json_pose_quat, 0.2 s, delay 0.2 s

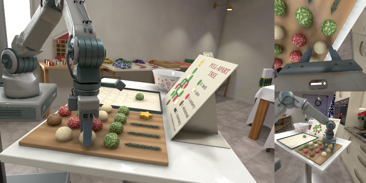R 385 -459 38, 0 0 -100, 18 -98 0, 60. Base. Camera 412 -912 303, 22 93 -28, 97 -20 10
{"arm": {"position": [0.385, -0.459, 0.038], "rotation": [0.002, 0.996, 0.091, -0.002], "gripper": 0.060}, "base": [0.000, 0.000, 0.000]}

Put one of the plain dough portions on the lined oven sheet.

{"arm": {"position": [0.385, -0.460, 0.033], "rotation": [0.003, 0.996, 0.092, -0.002]}}
